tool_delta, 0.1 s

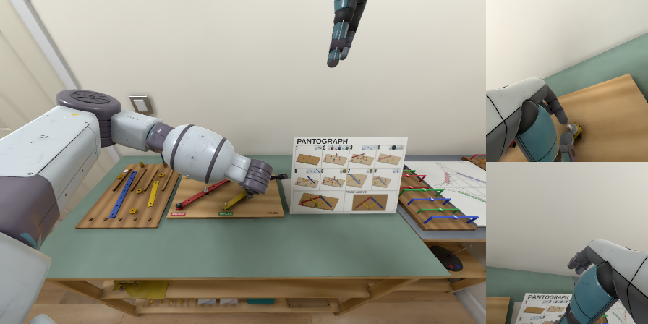R 208 42 433, 0 100 0, 45 0 89, 119, tips 21 -14 152, 30 130 154, 6 130 155. L 12 535 461, -2 100 8, 36 8 -93, 7, tips 24 -38 133, 26 -77 136, 9 -54 87. Base. Camera 570, 0 63 77, 100 0 0

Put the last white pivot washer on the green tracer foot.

R500500500500500500500t500500500i500500500m500500500 L488490460500500498504t500502500i500497499m500500505 B500500500
